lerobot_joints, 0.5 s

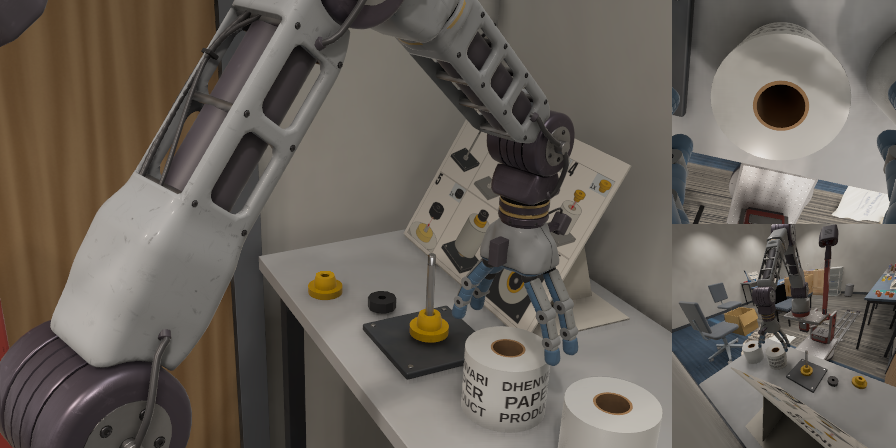R joints -18 33 100 0 48 90, 836 173 124, 0 -1 -100, 30 -95 0, 126, tips 18 -74 147, 18 74 147, -18 73 147, -18 -74 147. Torso joints 368. Base. Camera 251 -612 691, 36 84 -41, 92 -40 0
{"j1.pos": -17.9, "j2.pos": 33.0, "j3.pos": 99.8, "j4.pos": -0.3, "j5.pos": 47.5, "j6.pos": 90.4, "grip.pos": 100, "thumb_x.pos": 18.4, "thumb_y.pos": -73.6, "thumb_z.pos": 146.5, "index_x.pos": 18.4, "index_y.pos": 73.7, "index_z.pos": 146.9, "middle_x.pos": -18.4, "middle_y.pos": 73.5, "middle_z.pos": 146.5, "ring_x.pos": -18.4, "ring_y.pos": -73.8, "ring_z.pos": 146.7, "t1.pos": 368.3, "forward.pos": 0.0, "left.pos": 0.0, "turn_left.pos": 0.0}

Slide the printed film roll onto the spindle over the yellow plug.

{"j1.pos": -17.9, "j2.pos": 37.0, "j3.pos": 101.8, "j4.pos": -0.3, "j5.pos": 41.2, "j6.pos": 90.4, "grip.pos": 79, "thumb_x.pos": 18.4, "thumb_y.pos": -57.2, "thumb_z.pos": 146.7, "index_x.pos": 18.4, "index_y.pos": 55.9, "index_z.pos": 147.2, "middle_x.pos": -18.4, "middle_y.pos": 55.4, "middle_z.pos": 146.8, "ring_x.pos": -18.4, "ring_y.pos": -55.5, "ring_z.pos": 147.0, "t1.pos": 368.3, "forward.pos": 0.1, "left.pos": 0.0, "turn_left.pos": 0.0}
